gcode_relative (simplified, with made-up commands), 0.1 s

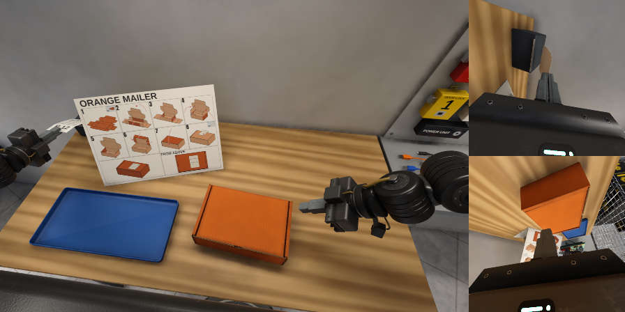R 383 -137 171, 16 65 -74, -97 24 0, 0. L 572 666 146, 97 -8 -24, 24 -1 97, 0. Base. Head 7 53. Camera 123 9 697, 60 7 -79, 12 -99 0

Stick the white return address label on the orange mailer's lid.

T2 G91 G1 X0.0 Y0.0 Z0.0 A0.0 B0.0 C0.0 S0.0
